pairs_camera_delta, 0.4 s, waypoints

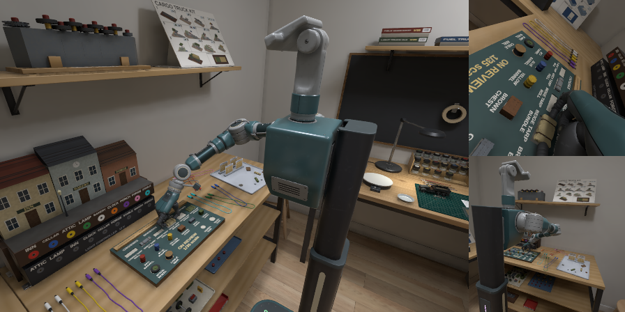R -274 285 970, -3 91 41, -54 33 -78, 24, tips 17 20 107, 17 73 108, 6 45 63, -10 43 56, -22 42 52. Base. Camera 680, 2 -91 -40

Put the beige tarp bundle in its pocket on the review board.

position x=+0 y=+5 z=+2 grip=-15 thumb thumb_x=+0 thumb_y=+4 thumb_z=-1 index index_x=+1 index_y=-4 index_z=-1 middle middle_x=+0 middle_y=+0 middle_z=+0 ring ring_x=+0 ring_y=+0 ring_z=+0 little little_x=+1 little_y=-1 little_z=+1 | base forward=+0 left=+0 turn_left=+0.0
